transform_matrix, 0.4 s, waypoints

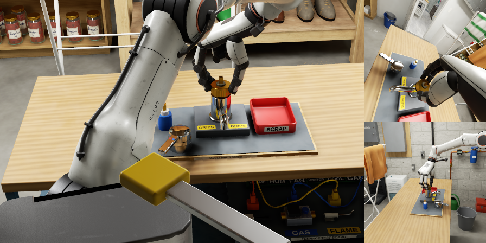R 594 -367 131, 1 -1 -100, 63 77 0, 38, tips 22 36 176, 34 95 178, 8 95 177, -15 60 79, -31 60 72. Camera -642 7 858, 82 -18 -54, -24 -97 -3
matrix: -0.773 0.634 0.011 0.594 0.634 0.773 -0.006 -0.367 -0.012 0.002 -1.000 0.131; gripper: 0.038; thumb: 0.022 0.036 0.176; index: 0.034 0.095 0.178; middle: 0.008 0.095 0.177; ring: -0.015 0.060 0.079; little: -0.031 0.060 0.072

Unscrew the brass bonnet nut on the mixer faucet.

matrix: -0.956 0.293 0.003 0.596 0.293 0.956 0.003 -0.367 -0.002 0.004 -1.000 0.134; gripper: 0.024; thumb: 0.025 0.075 0.162; index: 0.031 0.073 0.171; middle: 0.008 0.078 0.170; ring: -0.015 0.061 0.079; little: -0.031 0.059 0.072
